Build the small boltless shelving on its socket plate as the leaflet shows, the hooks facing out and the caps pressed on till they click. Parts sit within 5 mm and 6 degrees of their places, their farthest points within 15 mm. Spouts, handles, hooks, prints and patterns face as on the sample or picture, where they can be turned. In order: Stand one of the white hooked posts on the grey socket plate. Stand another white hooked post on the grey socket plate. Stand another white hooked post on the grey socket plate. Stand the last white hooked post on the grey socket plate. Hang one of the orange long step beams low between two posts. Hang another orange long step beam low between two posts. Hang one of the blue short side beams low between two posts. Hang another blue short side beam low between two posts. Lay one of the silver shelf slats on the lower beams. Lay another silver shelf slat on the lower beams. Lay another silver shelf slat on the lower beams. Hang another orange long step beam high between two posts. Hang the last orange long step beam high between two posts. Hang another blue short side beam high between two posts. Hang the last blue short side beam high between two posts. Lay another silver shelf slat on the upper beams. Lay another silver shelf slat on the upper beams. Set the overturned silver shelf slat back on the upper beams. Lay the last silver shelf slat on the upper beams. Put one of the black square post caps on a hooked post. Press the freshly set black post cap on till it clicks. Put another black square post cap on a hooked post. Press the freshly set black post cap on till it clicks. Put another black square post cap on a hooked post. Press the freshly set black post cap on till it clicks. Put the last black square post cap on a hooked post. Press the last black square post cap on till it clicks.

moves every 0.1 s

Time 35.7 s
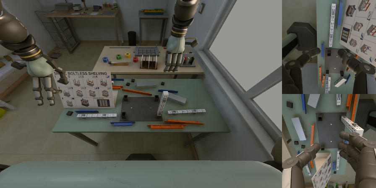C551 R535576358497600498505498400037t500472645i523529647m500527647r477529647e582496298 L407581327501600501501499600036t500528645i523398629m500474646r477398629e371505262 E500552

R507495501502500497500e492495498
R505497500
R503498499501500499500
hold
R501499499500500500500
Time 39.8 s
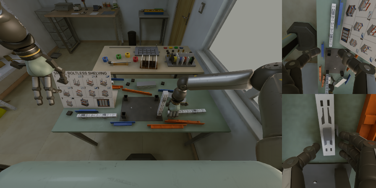C551 R556670339500600500506500400037t500472645i523529647m500527647r477529647e607554307 L407581327501600501501499600036t500528645i523398629m500474646r477398629e371505262 E500552

hold
hold
Rt500508500m500491500
Rm500492500
Rm500492500
Rt500504500m500491499
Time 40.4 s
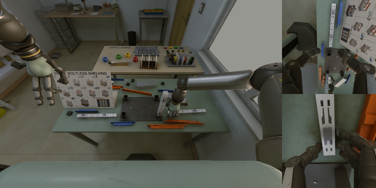C551 R556671339500600500506500400024t500478645i523529647m500520647r477529647e606554308 L407581327501600501501499600036t500528645i523398629m500474646r477398629e371505262 E500552

Rm500491499
Rt500504500m500491499
Rt500506499m500491498
Rt500508498
Rt500510497
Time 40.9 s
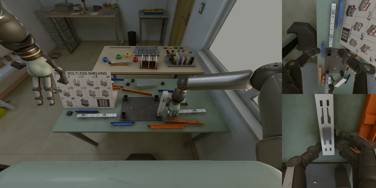C551 R556670339500600500506500400020t500479646i523529647m500517648r477529647e607554308 L407581327501600501501499600036t500528645i523398629m500474646r477398629e371505262 E500552

Rt500511496
Rt500512495
hold
R501499499
R501494499
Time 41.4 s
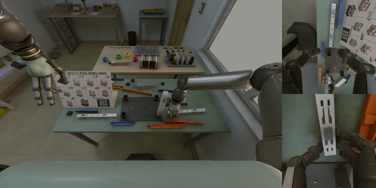C551 R556670339500600500506500400020t500481644i523529647m500519648r477529647e607554308 L407581327501600501501499600036t500528645i523398629m500474646r477398629e371505262 E500552

R501485499
R501472500500501500500
R501460499
R501454499
R501451499
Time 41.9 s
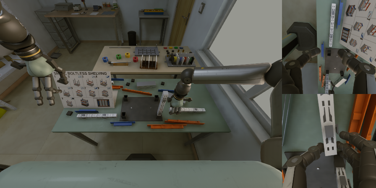C551 R556654339500600501505500400020t500482644i523529647m500520649r477529647e610546304 L407581327501600501501499600036t500528645i523398629m500474646r477398629e371505262 E500552

R502449499
R502449500e503471492
R504449500e502469491
R508450500e502466488
R514453500e505470485
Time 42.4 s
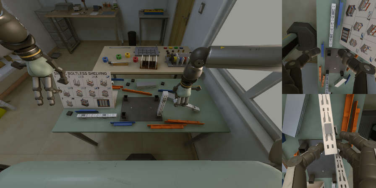C551 R559627340500600500505500400020t500482644i523529647m500520649r477529647e614530298 L407581327501600501501499600036t500528645i523398629m500474646r477398629e371505262 E500552

R520456500e506472482
R529464500e509476479
R537471501e513485477
R544479501e517497478
R549483502e518501478
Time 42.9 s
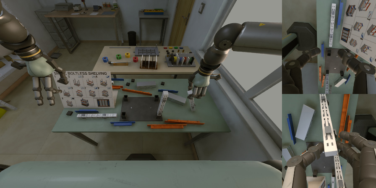C551 R575609341500600500505500400020t500483644i523529647m500520649r477529647e622520285 L407581327501600501501499600036t500528645i523398629m500474646r477398629e371505262 E500552

R551487502e515501480
R549489502e510495481
R546492501e507495485
R542494501e506500489
R531496501
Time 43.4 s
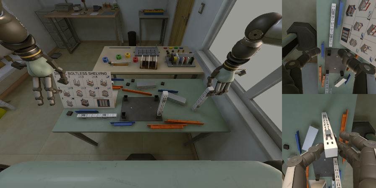C551 R601604342500600500505500400020t500483644i523529647m500520649r477529647e628520275 L407581327501600501501499600036t500528645i523398629m500474646r477398629e371505262 E500552

R518497500
R508497500
hold
R500498499
hold
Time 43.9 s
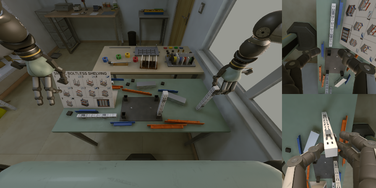C551 R606603342500600500505500400020t500483644i523529647m500521649r477529647e629520273 L407581327501600501501499600036t500528645i523398629m500474646r477398629e371505262 E500552

hold
R499498499
Rt500500501i500529502r500529502
Rt500508497i500569486m500476490r500569486
Rt500516493i500559489m500465482r500559489
